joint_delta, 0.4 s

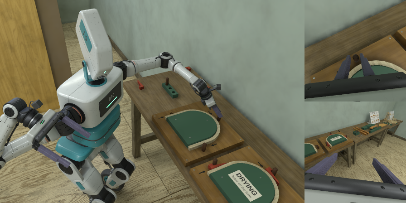R joints 113 125 -35 135 -54 89 22, 242 -387 403, 86 11 -50, 8 -99 -8, 128. L joints 88 57 -92 89 -123 71 68, 630 425 91, 50 29 -82, 49 -87 0, 33. Torso joints 301. Base. Camera 744 -891 1157, -31 72 -62, 91 41 3

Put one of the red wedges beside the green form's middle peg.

R500500499500500500500500 L537540522572510613577523 B500500500
